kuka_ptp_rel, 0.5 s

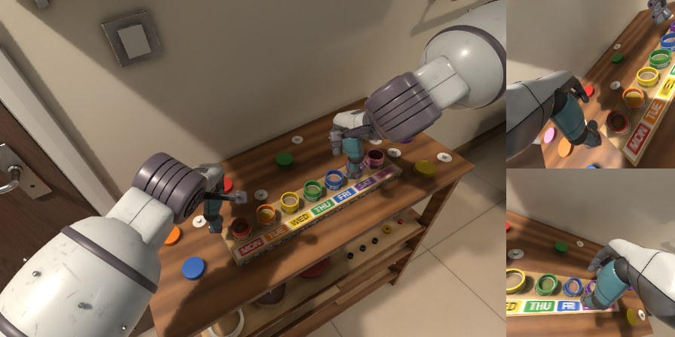R joints 143 40 -103 135 -116 95 -66, 607 -79 98, 0 0 -100, 94 -34 0, 56, tips 21 20 153, 30 96 155, 6 96 155. L joints 111 70 -72 128 68 -65 35, 653 232 71, 0 0 -100, -90 43 0, 30, tips 24 -23 134, 24 -93 138, 8 -54 93. Torso joints 284. Camera 245 283 609, 65 -23 -73, -45 -89 -11

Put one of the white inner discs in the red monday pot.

R: PTP_REL {A1 0.58, A2 -0.10, A3 -0.77, A4 0.05, A5 0.10, A6 -0.53, A7 0.30}
R: GRIP(56.3)
L: PTP_REL {A1 -0.53, A2 0.81, A3 -1.08, A4 -4.52, A5 1.48, A6 3.19, A7 -5.04}
L: GRIP(11.8)
L: SET_thumb({thumb_x -0.2, thumb_y -10.6, thumb_z -0.1})
L: SET_index({index_x 1.3, index_y 10.8, index_z 0.5})
